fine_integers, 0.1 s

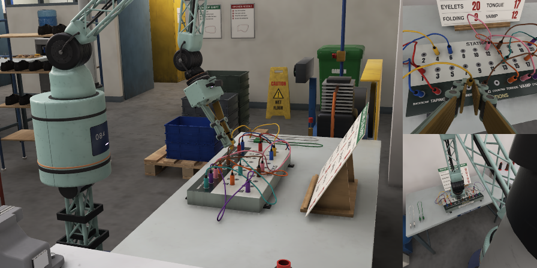R 651 50 127, 49 -14 -86, -28 -96 0, 13. Base. Camera 1190 -1620 633, -35 90 -26, 94 35 -4
65122,4957,12741,29305,-4196,8006,1341,0,0,0

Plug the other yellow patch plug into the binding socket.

65121,4956,12341,29311,-4203,8009,10,5,-1,2
